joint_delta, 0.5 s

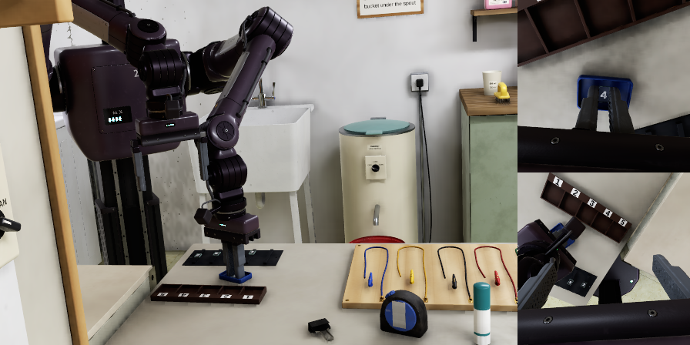R joints 143 -7 -146 86 -28 56 -172, 531 -7 234, 0 0 -100, 0 -100 0, 110. L joints 111 12 -139 90 -45 20 108, 514 103 16, 0 0 -100, -86 -51 0, 11. Torso joints 766. Camera 1780 -293 542, -91 33 -24, 36 93 -8

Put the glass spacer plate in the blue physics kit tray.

R500500500499500500500500 L499500500499500500499512
